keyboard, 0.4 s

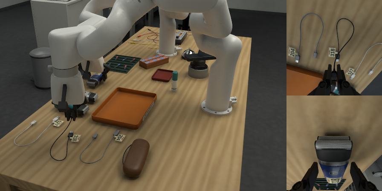R -214 600 1304, 9 94 33, -97 0 25, 74. L -233 529 854, 0 100 4, -100 0 -4, 12. Camera 632, 1 47 88, 100 -2 0

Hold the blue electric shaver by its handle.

R> a1 f2 x40 L> x12
